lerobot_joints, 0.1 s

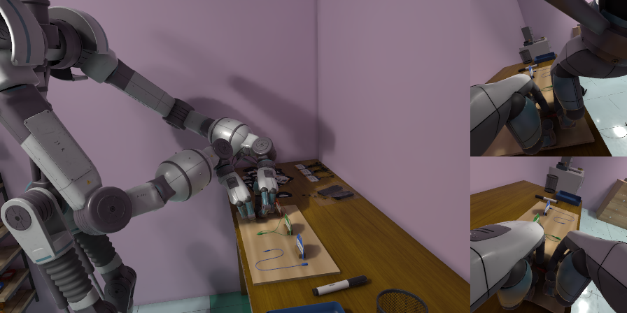R joints 31 3 -55 88 -13 -109 132, 575 72 9, 26 16 -95, 20 -97 -10, 0, tips 23 48 134, 28 67 135, 9 56 79. L joints 47 36 -62 77 102 -53 -52, 607 80 12, -24 -25 -94, -34 92 -16, 7, tips 23 -38 134, 27 -76 135, 9 -54 93. Torso joints 564. Base. Camera 622 -949 535, -8 96 -28, 99 6 -8
{"right_j1.pos": 31.0, "right_j2.pos": 3.4, "right_j3.pos": -55.1, "right_j4.pos": 88.2, "right_j5.pos": -13.3, "right_j6.pos": -108.6, "right_j7.pos": 132.2, "right_grip.pos": 0, "right_thumb_x.pos": 23.4, "right_thumb_y.pos": 47.9, "right_thumb_z.pos": 133.7, "right_index_x.pos": 27.8, "right_index_y.pos": 67.4, "right_index_z.pos": 135.5, "right_middle_x.pos": 8.6, "right_middle_y.pos": 56.2, "right_middle_z.pos": 79.1, "left_j1.pos": 47.0, "left_j2.pos": 36.2, "left_j3.pos": -61.5, "left_j4.pos": 77.0, "left_j5.pos": 102.2, "left_j6.pos": -53.5, "left_j7.pos": -52.3, "left_grip.pos": 6, "left_thumb_x.pos": 22.5, "left_thumb_y.pos": -38.0, "left_thumb_z.pos": 133.7, "left_index_x.pos": 26.7, "left_index_y.pos": -76.3, "left_index_z.pos": 135.3, "left_middle_x.pos": 8.6, "left_middle_y.pos": -54.3, "left_middle_z.pos": 92.9, "t1.pos": 563.5, "forward.pos": 0.0, "left.pos": 0.0, "turn_left.pos": 0.0}

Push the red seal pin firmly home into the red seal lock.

{"right_j1.pos": 31.0, "right_j2.pos": 3.4, "right_j3.pos": -55.1, "right_j4.pos": 88.1, "right_j5.pos": -13.3, "right_j6.pos": -108.5, "right_j7.pos": 132.2, "right_grip.pos": 0, "right_thumb_x.pos": 23.9, "right_thumb_y.pos": 52.0, "right_thumb_z.pos": 131.6, "right_index_x.pos": 28.5, "right_index_y.pos": 63.5, "right_index_z.pos": 133.5, "right_middle_x.pos": 8.6, "right_middle_y.pos": 55.8, "right_middle_z.pos": 78.7, "left_j1.pos": 47.0, "left_j2.pos": 36.2, "left_j3.pos": -61.5, "left_j4.pos": 76.9, "left_j5.pos": 102.3, "left_j6.pos": -53.5, "left_j7.pos": -52.5, "left_grip.pos": 6, "left_thumb_x.pos": 22.0, "left_thumb_y.pos": -37.3, "left_thumb_z.pos": 133.8, "left_index_x.pos": 26.5, "left_index_y.pos": -76.9, "left_index_z.pos": 136.1, "left_middle_x.pos": 8.6, "left_middle_y.pos": -54.6, "left_middle_z.pos": 92.5, "t1.pos": 563.6, "forward.pos": -0.1, "left.pos": -0.2, "turn_left.pos": 0.0}
